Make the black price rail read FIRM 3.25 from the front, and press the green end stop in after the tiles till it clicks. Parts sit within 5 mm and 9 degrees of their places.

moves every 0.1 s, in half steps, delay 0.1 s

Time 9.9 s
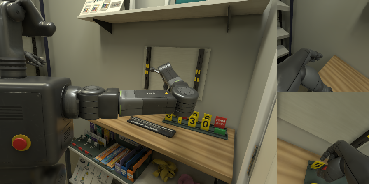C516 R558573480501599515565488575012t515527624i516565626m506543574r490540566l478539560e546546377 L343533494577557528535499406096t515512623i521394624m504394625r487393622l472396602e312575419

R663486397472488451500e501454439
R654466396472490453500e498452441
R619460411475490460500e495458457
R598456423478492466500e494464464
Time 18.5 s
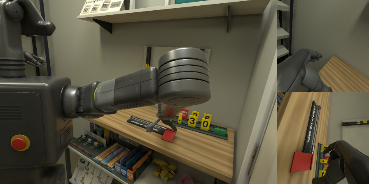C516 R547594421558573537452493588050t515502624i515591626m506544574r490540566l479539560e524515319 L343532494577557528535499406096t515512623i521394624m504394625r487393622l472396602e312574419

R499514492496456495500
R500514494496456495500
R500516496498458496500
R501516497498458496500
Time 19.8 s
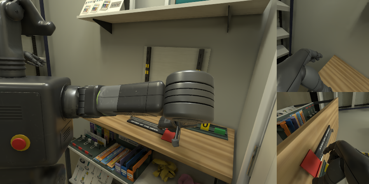C516 R547602419536572559415500552050t515502624i515591626m506544574r490540566l479539560e529525319 L343532494577557528535499406096t515512623i521394624m504394625r487393622l472396602e312574419

R497498503
hold
R497498503
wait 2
R498514501502500499500
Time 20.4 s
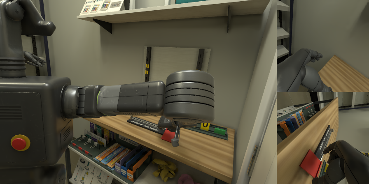C516 R546602420536572559415500552050t515502624i515591626m506544574r490540566l479539560e529525319 L343532494577557528535499406096t515512623i521394624m504394625r487393622l472396602e312574419

R498528501
R496536502
R498532501
R498524501
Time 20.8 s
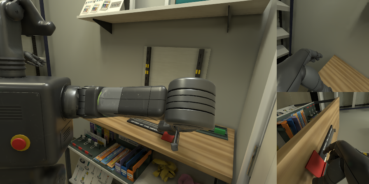C516 R546607420536571560415500552050t515502624i515591626m506544574r490540566l479539560e530528319 L343532494577557528535499406096t515512623i521394624m504394625r487393622l472396602e312574419

R497516499
R497508499
hold
hold
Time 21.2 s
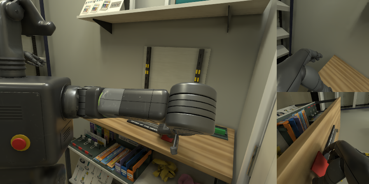C516 R546610420536571560415500552050t515502624i515591626m506544574r490540566l479539560e531531320 L343532494577557528535499406096t515512623i521394624m504394625r487393622l472396602e312574419

hold
Rt500503500i500499500
Rt500505500i500497500
hold
Rt500504500i500497500
Rt500504500i500497500
Rt500504500i500497500
Rt500504500i500497500
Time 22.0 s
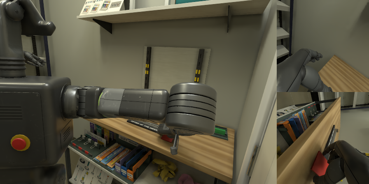C516 R546610420536572560415500552042t515508624i515587626m506544574r490540566l479539560e531531320 L343532494577557528535499406096t515512623i521394624m504394625r487393622l472396602e312574419

Rt500504500i500497500
Ri500497500
Rt500503500i500496500
Rt500498500i500501500
Rt500503500i500497500r500500499
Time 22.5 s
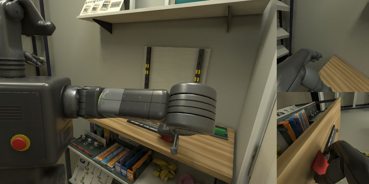C516 R546610420536572560415500552036t515512624i515583626m506544574r490540566l479539560e531531320 L343532494577557528535499406096t515512623i521394624m504394625r487393622l472396602e312574419

Rt501507500i501494500m500500497r500500497l500500497
Rl501500497
Rt501507499i501493499m500500497r500500497
Rt500507499m500500497r500500497l501501498
Rm500500497l500500498
Ri500493500m500500497r500500497l500500498
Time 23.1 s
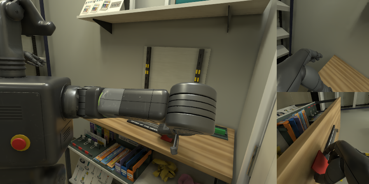C516 R546610420536571560415500552035t515513624i516582626m506544571r490540563l479539557e531531320 L343532494577557528535499406096t515512623i521394624m504394625r487393622l472396602e312574419

R498488501m500500497r500500497l500500498
R498466501
R499456503497504508500m500500497r500501498l500501498
R499462503490508519500
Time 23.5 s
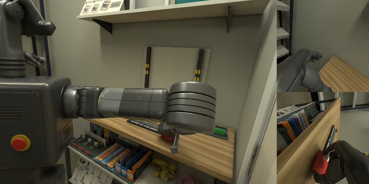C516 R546609420536572560415500552035t515513624i515582626m506544567r490540560l479540554e530530320 L343532494577557528535499406096t515512623i521394624m504394625r487393622l472396602e312574419

R500474504484512530500
R502482504481514534500m500501499r500501499l500501499
R502484504480514536500
R502484504480514536500
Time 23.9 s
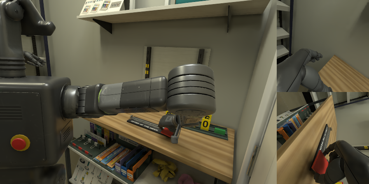C516 R546603420529580553418492557035t515513624i515582626m506544565r490541558l478541553e531522324 L343532494577557528535499406096t515512623i521394624m504394625r487393622l472396602e312574419

R502484504482514535500
R501486502482516535500
R501486502482516535500
R503486501479514534500
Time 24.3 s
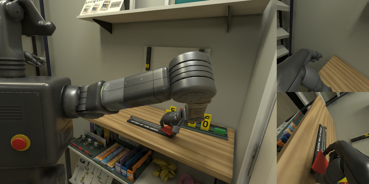C516 R546601420511592538429480567035t515513624i515582626m506545564r490541558l478541552e533516331 L343532494577557528535499406096t515512623i521394624m504394625r487393622l472396602e312574419

R503486503479514534500e511492532
R502488504482514535500
R503488501482514535500
R502490499480514536500
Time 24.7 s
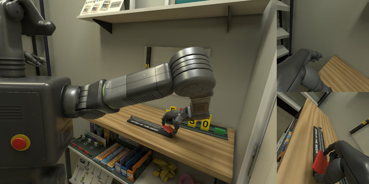C516 R546599420491596526441474577035t515513624i515582626m506545564r490541557l478541552e535514337 L343532494577557528535499406096t515512623i521394624m504394625r487393622l472396602e312574419

R502488499479514534500
R498490501480514536500
R500490500482516535500
R500492500482514535500
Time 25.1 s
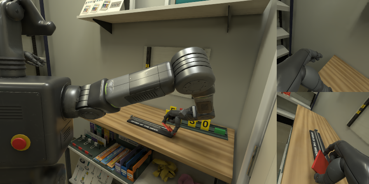C516 R546597419470594516455472585035t515513624i515582626m506545564r490541557l478541552e537514344 L343532494577557528535499406096t515512623i521394624m504394625r487393622l472396602e312574419

R501492497479514534500
R498494496480514536500
R498496496480514536500
R496498495480514536500
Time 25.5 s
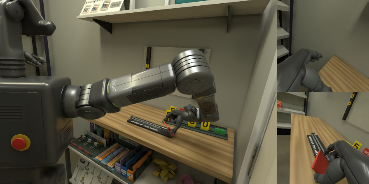C516 R546596419450586508471474592035t515513624i515582626m506545564r490541557l478541552e539516349 L343532494577557528535499406096t515512623i521394624m504394625r487393622l472396602e312574419

R495498493479514534500
R495500493482516535500
R497502493482516535500
R494504491480514536500
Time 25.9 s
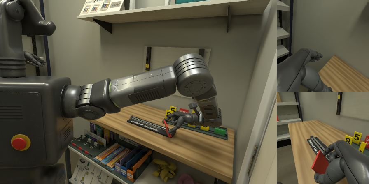C516 R544595417431573504485481597035t515513624i515582626m506545564r490541557l478541552e540518353 L343532494577557528535499406096t515512623i521394624m504394625r487393622l472396602e312574419

R494504491480514536500
R494504491480514536500
R494508491481514534500
R495514493483510528500
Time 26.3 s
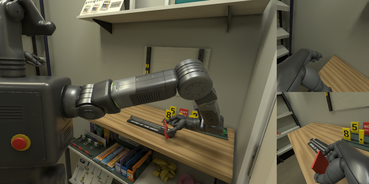C516 R543596416416554503499491600035t515513624i515582626m506545564r490541557l478541552e542522356 L343532494577557528535499406096t515512623i521394624m504394625r487393622l472396602e312574419

R496516495489508520500
hold
hold
hold
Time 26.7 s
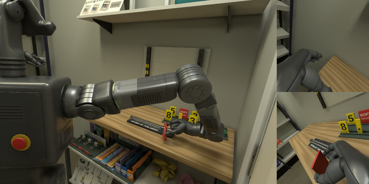C516 R543598415409542505505500600035t515513624i515582626m506545564r490541557l478541552e543525358 L343532494577557528535499406096t515512623i521394624m504394625r487393622l472396602e312574419

hold
hold
R497506499502502499500
R498514494504504498500
R496520495
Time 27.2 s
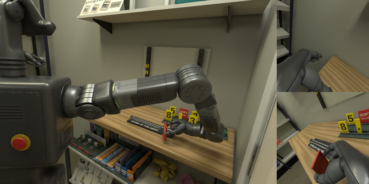C516 R542599415410542505506499600035t515513624i515582626m506545564r490541557l478541552e544525358 L343532494577557528535499406096t515512623i521394624m504394625r487393622l472396602e312574419

R497518497
R497514499
R498508501
R498504501
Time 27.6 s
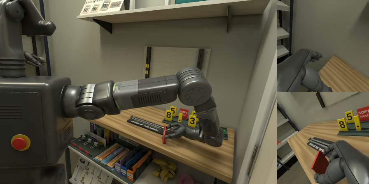C516 R542602414410542507507498600035t515513624i515582626m506545564r490541557l478541552e544527359 L343532494577557528535499406096t515512623i521394624m504394625r487393622l472396602e312574419

hold
hold
R499498498
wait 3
Rt500503500i500496500
R498496501t499500500i500499500
Rt500499500i500501500
Rt500498500i500502500
Rt500498500i500503500
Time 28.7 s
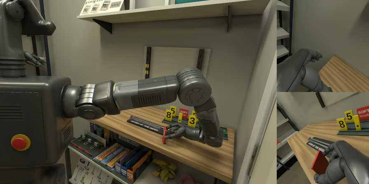C516 R542603414410542507507498600037t515512624i515584626m506545564r490541557l478541552e544528360 L343532494577557528535499406096t515512623i521394624m504394625r487393622l472396602e312574419

Rt500497500i500503500
Rt500491500i500508500m500499504r500500502l500499501
Rt500491500m500500506r500500504l501498505
Rm500500506r500499503
R497494499m500500506r500498504l500499502
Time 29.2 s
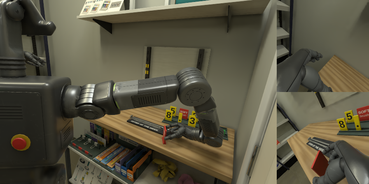C516 R542603414410542507507498600050t515503624i515592626m506544568r490541560l479540555e544528360 L343532494577557528535499406096t515512623i521394624m504394625r487393622l472396602e312574419

R497470499m500499504r500498503l500500502e495486483
R497446499m500499503r500499503
R497430499r500500502l501499502
R497434499m500500501l500500502
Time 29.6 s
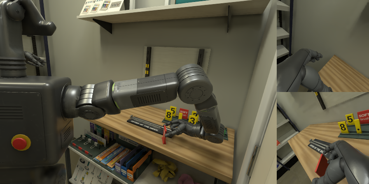C516 R542597414410543507507498600051t515502624i515592626m506543573r490539564l478539557e543525357 L343532494577557528535499406096t515512623i521394624m504394625r487393622l472396602e312574419

R498456501r500501501l500500502
Rr500501501
Rr500501501
hold
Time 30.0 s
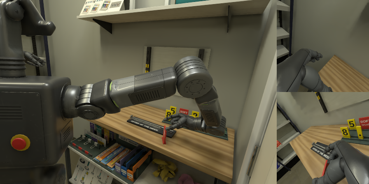C516 R542590414410543507507498600051t515502624i515592626m506544574r490540565l478539559e541520354 L343532494577557528535499406096t515512623i521394624m504394625r487393622l472396602e312574419

hold
R500494511500510494500t500506500i500496500
R503492524499518487500t500511500i500490500
R505490533499526481500t500512500i500489500
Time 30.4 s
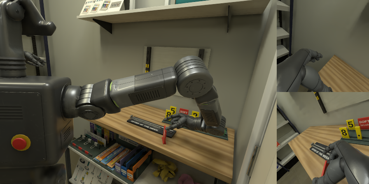C516 R543590416411544510510498599048t515504624i515590626m506544574r490540566l478539560e541519354 L343532494577557528535499406096t515512623i521394624m504394625r487393622l472396602e312574419

R503492535499526481500t500511500i500490500
R503492535499528481500t500510500i500489500
R503492535497530482500t500509500i500488500
R502492536497532482500t500509500i500488500
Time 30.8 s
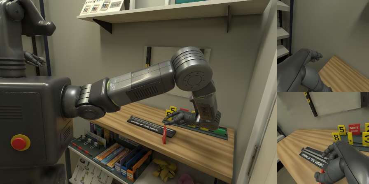C516 R544589423420555524527497596027t515518624i515576626m506544574r490540566l478539560e538513351 L343532494577557528535499406096t515512623i521394624m504394625r487393622l472396602e312574419

R501492534497532482500t500509500i500494500
R501492534495532483500t501500500i500496499
R502492532493532483500t501505499i501491498m500500498r500500498l501500498
R501494530492532486500t500499500i500499500m499500500r500500501l501500500
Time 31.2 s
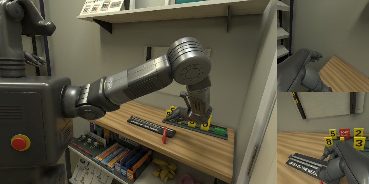C516 R545588430433564538546496589015t515525625i515567625m506544574r490540566l478539560e534508346 L343532494577557528535499406096t515512623i521394624m504394625r487393622l472396602e312574419

R500494526492532486500t500505499i500497499m500500499r500500499l500500499
R499494524490534487500t500506499i500496499m500500497r500500497l500500498
R498492522488534486500t500501500i499500500m500500501r500500501l500500501
R499494518486534486500t500502500i500498500m500500501r499500500l501500500
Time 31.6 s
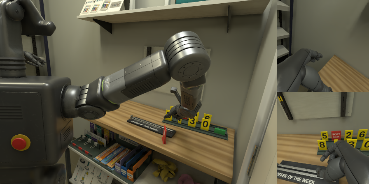C516 R547588436448572546564496577007t515530623i516561624m506544572r490540564l479539558e531505342 L343532494577557528535499406096t515512623i521394624m504394625r487393622l472396602e312574419

R497494514484534487500t500498501i500505501r500500502l500500502
R495496509483532490500i500503501m500500501r500500501
R495496504481532490500
R496496502478532489500t500499500e499498503
